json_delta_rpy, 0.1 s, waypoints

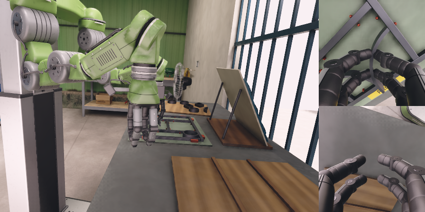R 522 -384 126, 0 0 -100, -47 88 0, 17, tips 18 -16 147, 18 17 147, -18 16 146, -18 -16 146. L 472 68 50, 1 0 -100, -54 -84 0, 0, tips 18 7 146, 18 -6 145, -18 -6 146, -18 8 146. Base. Camera 639 -847 314, -16 97 -21, 98 17 7

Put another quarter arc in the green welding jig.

{"right": {"position": {"x": 0.2, "y": 0.7, "z": 0.2}, "rotation": {"roll": -0.3, "pitch": -0.2, "yaw": 0.7}, "grip": 0.13, "thumb": {"thumb_x": 0.0, "thumb_y": -0.1, "thumb_z": 0.0}, "index": {"index_x": 0.0, "index_y": 0.3, "index_z": 0.3}, "middle": {"middle_x": 0.0, "middle_y": -0.4, "middle_z": 0.2}, "ring": {"ring_x": 0.0, "ring_y": -0.3, "ring_z": 0.1}}, "left": {"position": {"x": -0.6, "y": 0.1, "z": 0.2}, "rotation": {"roll": 0.1, "pitch": 0.1, "yaw": -1.0}, "thumb": {"thumb_x": 0.4, "thumb_y": -31.5, "thumb_z": -22.5}, "index": {"index_x": 0.0, "index_y": 42.9, "index_z": -35.8}, "middle": {"middle_x": 0.0, "middle_y": 42.0, "middle_z": -35.9}, "ring": {"ring_x": 0.0, "ring_y": -45.5, "ring_z": -37.8}}, "base": {"forward": 0.4, "left": 0.1, "turn_left": 0.0}}
